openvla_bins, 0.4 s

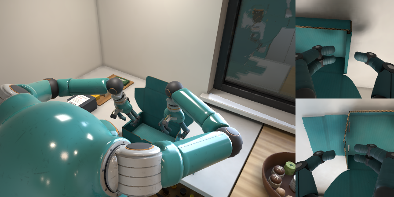R 115 162 1090, 4 83 56, -84 -27 47, 36, tips 0 -27 129, 12 26 130, -12 26 131. L -90 114 1195, 21 71 67, -80 -27 53, 37, tips 0 28 129, 12 -26 130, -12 -26 131. Base. Camera 847, 1 -83 -56

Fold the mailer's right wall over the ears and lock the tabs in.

185 170 97 139 123 150 73 128 128 128 128 128 128 128 128 128 132 119 119 112 119 141 66 128 125 127 128 129 128 128 131 128 128 128 128
